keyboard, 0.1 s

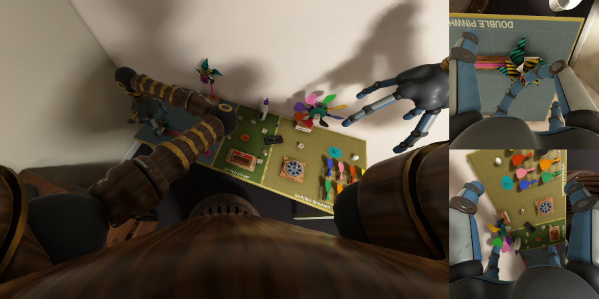R 509 404 304, -1 100 0, -99 -1 -12, 195, tips 0 -110 179, 110 0 179, 0 110 179, -110 0 179. L -379 687 501, 0 100 0, -90 0 -43, 9, tips 0 14 162, 116 0 177, 0 -15 162, -129 0 171. Camera 762, 0 90 43, 100 0 0

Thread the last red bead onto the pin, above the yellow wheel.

L> z2
